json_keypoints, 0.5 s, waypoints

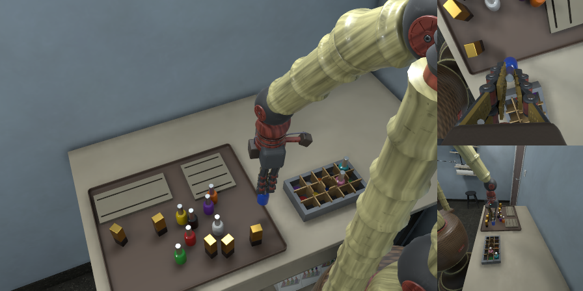R 364 247 157, 0 2 -100, 99 11 1, 12. Base. Camera -234 344 1011, 65 2 -76, -1 -100 -3
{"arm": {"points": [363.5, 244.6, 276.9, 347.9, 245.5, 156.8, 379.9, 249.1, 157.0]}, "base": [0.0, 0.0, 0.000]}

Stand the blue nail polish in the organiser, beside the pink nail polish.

{"arm": {"points": [429.3, 54.6, 270.2, 416.0, 53.7, 150.2, 443.5, 56.8, 150.3]}}
